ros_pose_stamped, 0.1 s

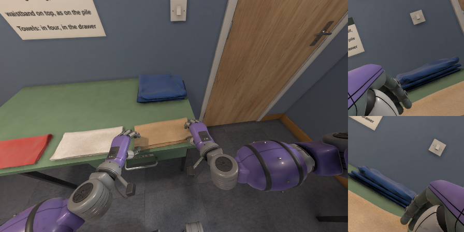R 449 -115 815, 56 14 -81, 82 0 57, 32, tips 15 23 124, 21 71 125, 4 70 125, -12 71 122. L 432 101 818, 54 -31 -78, -82 -1 -57, 33, tips 15 -23 124, 21 -70 125, 4 -71 125, -13 -71 122. Base. Head -9 49. Camera 182 -12 1245, 65 -10 -75, -15 -99 0
right_pose: {position: {x: 0.4488, y: -0.1154, z: 0.8154}, orientation: {x: 0.657, y: 0.689, z: 0.257, w: 0.163}}
right_gripper: {position: 0.0323}
right_thumb: {thumb_x: 0.0147, thumb_y: 0.0232, thumb_z: 0.1244}
right_index: {index_x: 0.0210, index_y: 0.0708, index_z: 0.1251}
right_middle: {middle_x: 0.0041, middle_y: 0.0702, middle_z: 0.1251}
right_ring: {ring_x: -0.0123, ring_y: 0.0709, ring_z: 0.1220}
left_pose: {position: {x: 0.4324, y: 0.1009, z: 0.8181}, orientation: {x: -0.635, y: 0.698, z: -0.316, w: 0.101}}
left_gripper: {position: 0.0329}
left_thumb: {thumb_x: 0.0153, thumb_y: -0.0227, thumb_z: 0.1242}
left_index: {index_x: 0.0213, index_y: -0.0704, index_z: 0.1250}
left_middle: {middle_x: 0.0038, middle_y: -0.0708, middle_z: 0.1253}
left_ring: {ring_x: -0.0128, ring_y: -0.0709, ring_z: 0.1217}
base: {forward: 0.0000, left: 0.0000, turn_left: 0.000}
head: {pan: -0.152, tilt: 0.851}

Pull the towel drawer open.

right_pose: {position: {x: 0.4388, y: -0.1236, z: 0.8172}, orientation: {x: 0.664, y: 0.693, z: 0.242, w: 0.145}}
right_gripper: {position: 0.0327}
right_thumb: {thumb_x: 0.0147, thumb_y: 0.0233, thumb_z: 0.1244}
right_index: {index_x: 0.0211, index_y: 0.0709, index_z: 0.1251}
right_middle: {middle_x: 0.0041, middle_y: 0.0701, middle_z: 0.1252}
right_ring: {ring_x: -0.0122, ring_y: 0.0711, ring_z: 0.1221}
left_pose: {position: {x: 0.4232, y: 0.1089, z: 0.8197}, orientation: {x: -0.643, y: 0.701, z: -0.298, w: 0.084}}
left_gripper: {position: 0.0332}
left_thumb: {thumb_x: 0.0151, thumb_y: -0.0219, thumb_z: 0.1238}
left_index: {index_x: 0.0213, index_y: -0.0712, index_z: 0.1248}
left_middle: {middle_x: 0.0038, middle_y: -0.0709, middle_z: 0.1253}
left_ring: {ring_x: -0.0129, ring_y: -0.0706, ring_z: 0.1211}
